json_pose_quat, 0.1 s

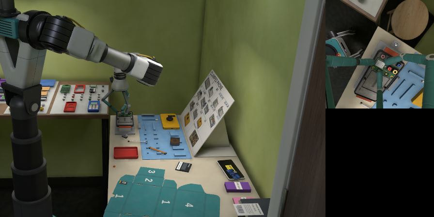R 520 -66 831, 1 0 -100, 65 -76 1, 27, tips 0 -20 168, 17 10 168, -17 10 168. Base. Camera -912 -1261 1677, 77 50 -39, 56 -82 4
{"arm": {"position": [0.520, -0.066, 0.831], "rotation": [0.003, 0.938, 0.347, 0.004], "gripper": 0.027, "thumb": [0.000, -0.020, 0.168], "index": [0.017, 0.010, 0.168], "middle": [-0.017, 0.010, 0.168]}, "base": [0.000, 0.000, 0.000]}

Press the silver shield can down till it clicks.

{"arm": {"position": [0.520, -0.066, 0.832]}}
